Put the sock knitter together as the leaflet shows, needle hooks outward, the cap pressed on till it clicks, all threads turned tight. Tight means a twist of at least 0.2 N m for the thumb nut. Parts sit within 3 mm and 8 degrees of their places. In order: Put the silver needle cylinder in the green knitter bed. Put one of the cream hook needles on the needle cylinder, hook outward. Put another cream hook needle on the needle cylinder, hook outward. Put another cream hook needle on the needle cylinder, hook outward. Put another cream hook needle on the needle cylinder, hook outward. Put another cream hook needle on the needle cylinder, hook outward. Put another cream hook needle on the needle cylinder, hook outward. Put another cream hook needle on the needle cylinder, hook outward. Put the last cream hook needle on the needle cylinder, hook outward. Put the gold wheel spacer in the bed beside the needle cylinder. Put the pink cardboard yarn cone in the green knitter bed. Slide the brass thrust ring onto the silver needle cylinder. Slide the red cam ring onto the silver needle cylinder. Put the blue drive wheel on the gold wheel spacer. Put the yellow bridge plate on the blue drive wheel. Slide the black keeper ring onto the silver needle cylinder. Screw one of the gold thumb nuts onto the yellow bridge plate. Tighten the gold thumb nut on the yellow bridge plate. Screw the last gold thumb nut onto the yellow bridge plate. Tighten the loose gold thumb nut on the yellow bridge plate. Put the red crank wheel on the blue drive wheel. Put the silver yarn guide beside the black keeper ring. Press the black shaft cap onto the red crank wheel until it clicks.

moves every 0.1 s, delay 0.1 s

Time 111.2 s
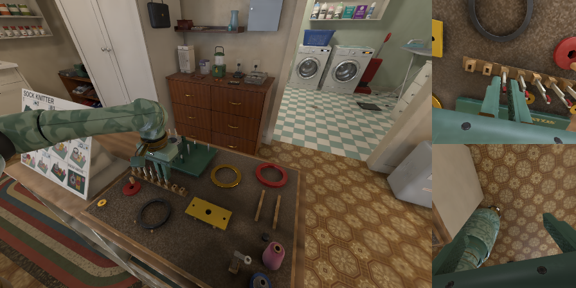C537 R610559258499600500591501459110e628524191 L458599341501600500409501542003e391541312

hold
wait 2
L500484499
L500470500500499500500
L501473505500492500500
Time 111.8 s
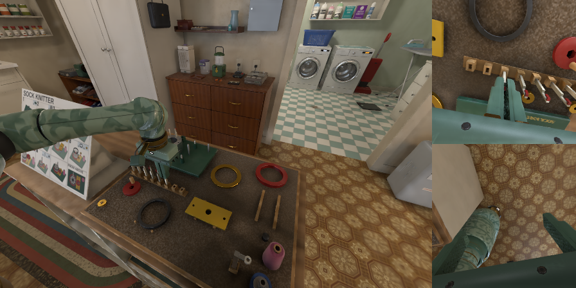C537 R610559258499600500591501459110e628524191 L458596341501600500409501542003e391540311

L501483511500484500500
L501490519500474500500
L502493525500466500500
L502493528500462500500e513490509
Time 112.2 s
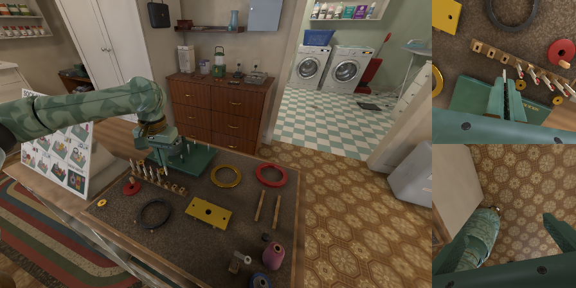C537 R610559258499600500591501459110e628524191 L459587347501600500401501511003e395536314

L502493528501461500500
L502493527501461500500
L502493528500460500500
L502493529501460500500
